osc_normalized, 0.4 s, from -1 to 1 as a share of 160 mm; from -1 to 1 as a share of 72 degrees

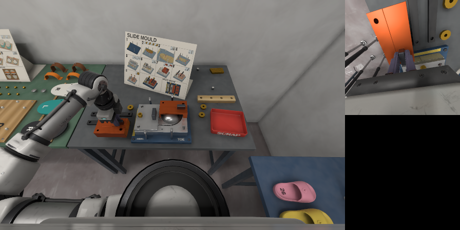R 579 248 88, 0 0 -100, 100 -2 1, 16. Base. Head 0 54. Camera 244 1 607, 58 0 -81, 0 -100 0

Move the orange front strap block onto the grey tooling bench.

[-0.001, 0.011, -0.257, 0.000, 0.000, 0.000, 1.00, 0.000, 0.000, 0.000, 0.000, 0.000]
